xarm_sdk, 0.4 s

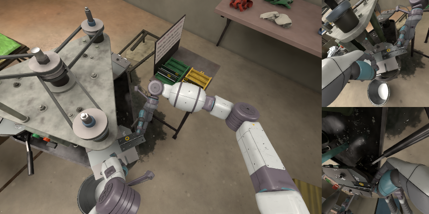R 689 -335 716, -26 96 6, -1 6 -100, 0, tips 22 48 152, 30 65 153, 6 65 154. L 630 -135 782, -13 4 -99, -95 29 13, 0, tips 45 -96 117, 40 -136 149, 7 -50 80. Base. Camera 512 -158 1461, 18 -44 -88, -85 -52 8
right.set_servo_cartesian([688.7, -335.4, 715.7, -86.7, -0.5, 14.8])
right.set_gripper_position(0)
right.move_thumb(21.7, 47.7, 152.3)
right.move_index(29.9, 64.7, 153.4)
right.move_middle(6.4, 65.4, 153.8)
left.set_servo_cartesian([630.1, -135.1, 781.7, 172.3, 0.1, -106.9])
left.set_gripper_position(0)
left.move_thumb(44.7, -96.0, 117.3)
left.move_index(40.1, -135.9, 149.3)
left.move_middle(7.4, -49.8, 79.7)
base.move(0.0, 0.0, 0.0)

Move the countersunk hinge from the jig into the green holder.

right.set_servo_cartesian([685.6, -339.8, 726.6, -87.0, -1.0, 14.8])
right.move_thumb(23.5, 64.6, 145.9)
right.move_index(29.0, 55.6, 149.3)
right.move_middle(6.6, 59.5, 151.0)
left.set_servo_cartesian([630.2, -135.1, 781.7, 172.3, 0.1, -106.9])
left.move_thumb(44.8, -95.4, 117.6)
left.move_index(39.5, -136.1, 149.6)
left.move_middle(7.4, -49.8, 79.6)
base.move(0.1, 0.0, 0.0)
